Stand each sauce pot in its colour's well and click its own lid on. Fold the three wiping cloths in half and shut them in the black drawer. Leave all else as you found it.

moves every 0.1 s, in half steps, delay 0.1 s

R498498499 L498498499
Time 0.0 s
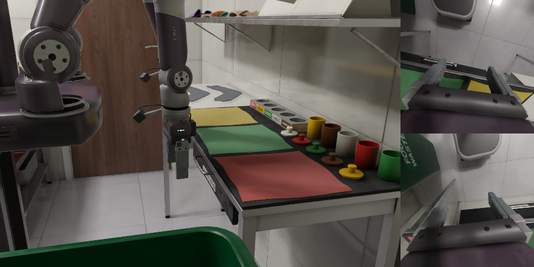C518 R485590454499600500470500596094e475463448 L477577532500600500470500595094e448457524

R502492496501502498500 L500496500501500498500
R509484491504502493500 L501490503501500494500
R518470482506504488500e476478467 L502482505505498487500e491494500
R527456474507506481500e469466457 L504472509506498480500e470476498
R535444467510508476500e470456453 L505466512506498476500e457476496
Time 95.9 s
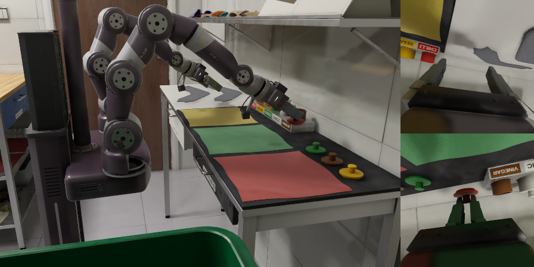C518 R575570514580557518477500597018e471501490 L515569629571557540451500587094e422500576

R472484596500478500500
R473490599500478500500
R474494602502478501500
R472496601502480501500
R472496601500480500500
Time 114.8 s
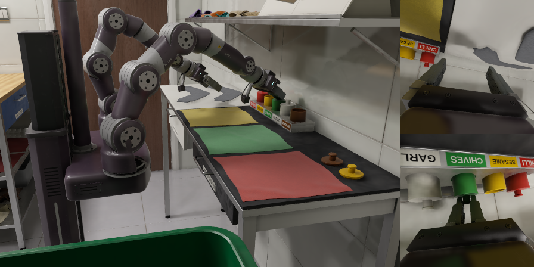C518 R576569577567556548442500582018e484512511 L515569629571557540451500587094e422500576

hold
R498492499
hold
R496496498
hold
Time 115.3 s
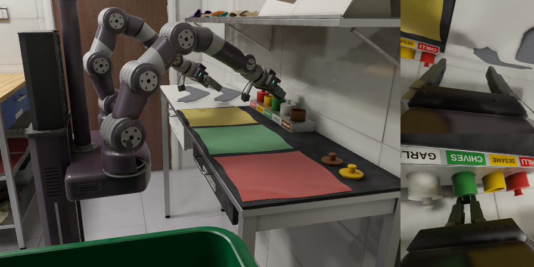C518 R576569577567557548442500581018e484512511 L515569629571557540451500587094e422500576

hold
R498502499
R498504499500500500518
R498504499
hold
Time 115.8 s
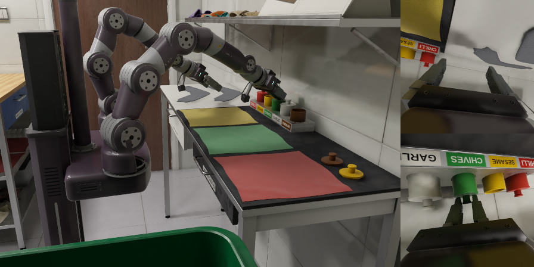C518 R576569577567557548442500581036e484512511 L515569629571557540451500587094e422500576

hold
hold
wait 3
R490496493
R482492486
R471484478
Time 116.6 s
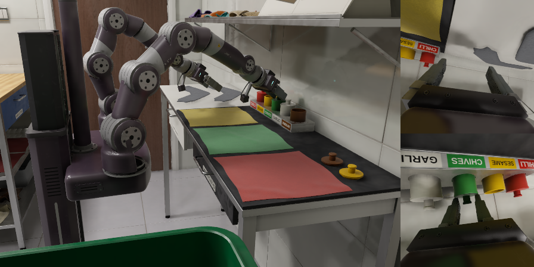C518 R575569576567557548442500581036e484511511 L515569630571558540451500587094e422500576

R463480467
R464482448500504500500
R472486429500508500500
R488490415499512502500
R502496406499516502500
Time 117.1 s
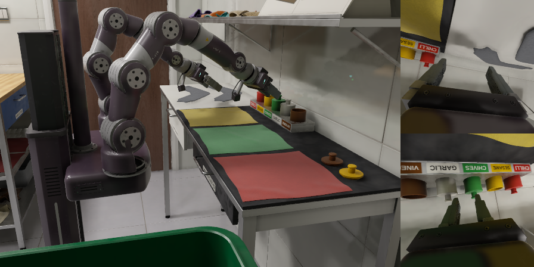C518 R567565563569557545445500584036e475505503 L515569629571557540451500587094e422500576

R508500403500518500500
R508500398500520500500
R508500398500520500500
R511500397499520502500
R513502396497522501500
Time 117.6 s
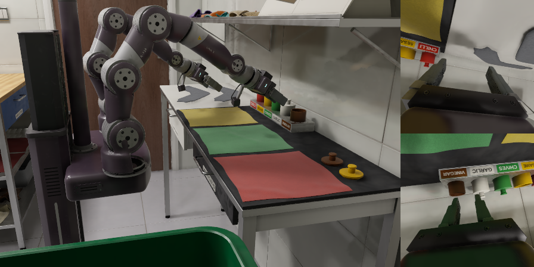C518 R568566538575557533460500592036e468501494 L515569629571557540451500587094e422500576

R514504395498522499500
R516504396500522500500
R518506397500522500500
R519506395500524500500
R519506395500524500500
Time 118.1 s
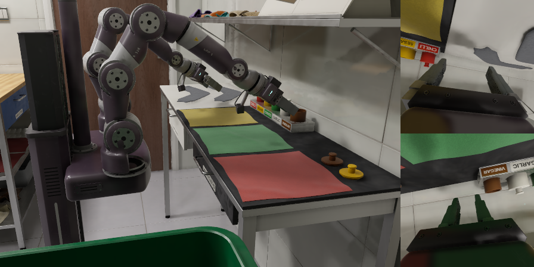C518 R572567513580558518478500598036e466500489 L515569629571557540451500587094e422500576

R517506394500522500500
R518506392498522499500
R517506394498522499500
R517506394500524500500
R516506396500524500500
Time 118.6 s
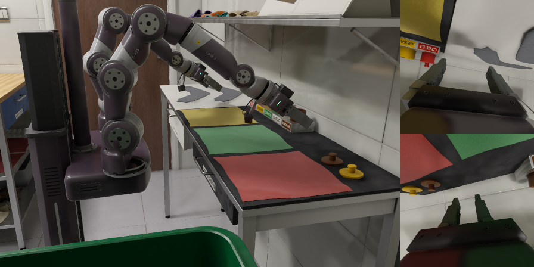C518 R577569487582558502498500600036e469501485 L515569629571557540451500587094e422500576

R514506395500522500500
R515506393498522499500
R516506396498520499500
R515510402500520500500
R513514410500518500500
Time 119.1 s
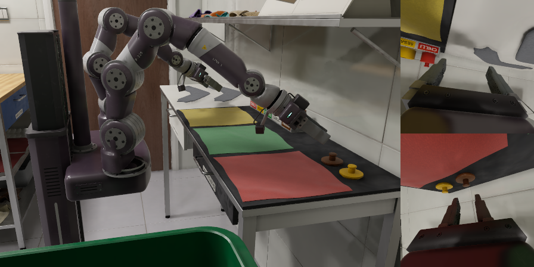C518 R582572461580558486517500599036e475503480 L515569629571557540451500587094e422500576

R512518425498514499500
R510520442498510499500
R508514459501508498500
R503508472
R501502485498502499500
